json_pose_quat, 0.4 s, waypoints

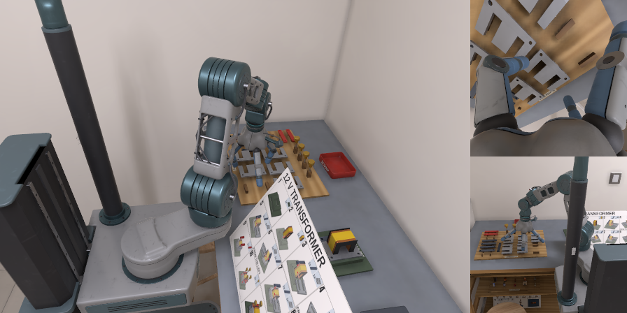R 392 363 73, 0 11 -99, -100 -2 -1, 101, tips 0 -60 158, 124 0 138, 0 60 158, -124 0 138. Base. Camera 183 -508 764, 13 79 -60, 99 -15 2
{"arm": {"position": [0.392, 0.363, 0.073], "rotation": [0.039, -0.714, 0.698, 0.036], "gripper": 0.101, "thumb": [0.000, -0.060, 0.158], "index": [0.124, 0.000, 0.138], "middle": [0.000, 0.060, 0.158], "ring": [-0.124, 0.000, 0.138]}, "base": [0.000, 0.000, 0.000]}

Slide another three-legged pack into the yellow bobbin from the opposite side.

{"arm": {"position": [0.392, 0.363, 0.038], "rotation": [0.039, -0.714, 0.698, 0.037], "middle": [0.000, 0.061, 0.158], "ring": [-0.124, 0.000, 0.139]}}
